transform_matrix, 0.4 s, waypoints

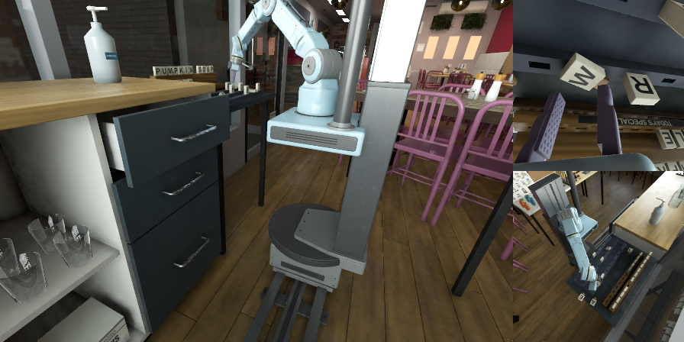R 610 -304 869, 13 17 -98, -54 84 8, 37. Base. Camera -127 988 982, 37 -83 -42, -91 -42 3
matrix: -0.834 -0.537 0.130 0.610 -0.514 0.840 0.171 -0.304 -0.201 0.076 -0.977 0.869; gripper: 0.037
base: 0.000 0.000 0.000

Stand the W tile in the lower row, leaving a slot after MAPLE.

matrix: -0.372 -0.920 0.125 0.597 -0.864 0.392 0.314 -0.319 -0.338 0.009 -0.941 0.873
